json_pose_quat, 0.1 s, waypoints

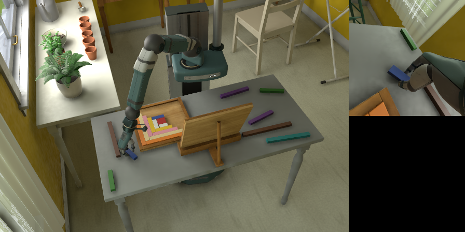R 488 -405 779, -1 17 -99, 58 -80 -14, 11, tips 15 29 125, 15 66 126, 6 44 74. Base. Camera 1650 -230 2216, -69 5 -72, 12 99 -5
{"arm": {"position": [0.488, -0.405, 0.779], "rotation": [0.080, -0.948, -0.306, -0.021], "gripper": 0.011, "thumb": [0.015, 0.029, 0.125], "index": [0.015, 0.066, 0.126], "middle": [0.006, 0.044, 0.074]}, "base": [0.000, 0.000, 0.000]}

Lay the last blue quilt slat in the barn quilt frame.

{"arm": {"rotation": [0.081, -0.948, -0.307, -0.021], "gripper": 0.000, "thumb": [0.016, 0.042, 0.121], "index": [0.016, 0.054, 0.122], "middle": [0.006, 0.044, 0.071]}}
